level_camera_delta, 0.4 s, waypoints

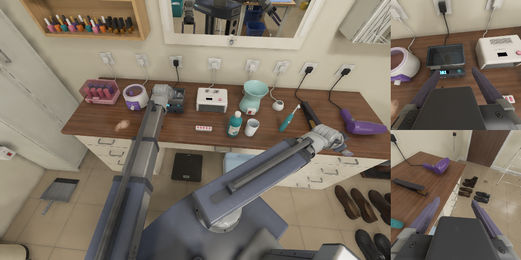R 621 592 349, 79 59 19, 24 0 -97, 80. L -125 621 688, 6 71 70, 100 0 -9, 80. Camera 816, 0 81 58, 100 0 0

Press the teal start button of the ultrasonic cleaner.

R500500500499499500500 L499491498507500499500
